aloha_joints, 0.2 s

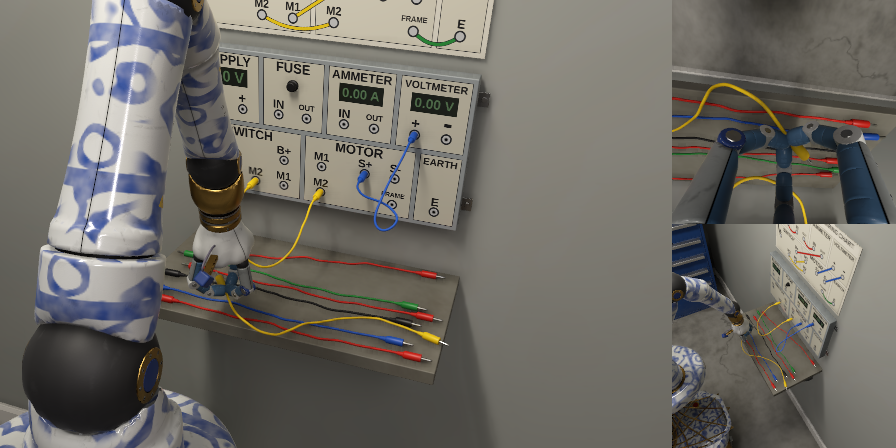R joints -7 24 5 124 -6 21 -53, 475 82 872, 19 4 -98, 35 93 11, 0, tips 0 -1 132, 9 6 132, -9 5 132. Torso joints 520. Base. Camera -290 -312 1456, 85 25 -47, 30 -95 5
[-0.114, 0.420, 0.091, 2.163, -0.100, 0.362, -0.917, 0.00, 0.000, -0.001, 0.132, 0.009, 0.006, 0.132, -0.009, 0.005, 0.132, 0.520, 0.000, 0.000, 0.000]

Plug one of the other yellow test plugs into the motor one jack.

[-0.078, 0.367, 0.059, 2.183, -0.047, 0.385, -0.851, 0.00, 0.000, 0.002, 0.130, 0.007, 0.004, 0.130, -0.006, 0.003, 0.130, 0.520, 0.000, 0.000, 0.000]
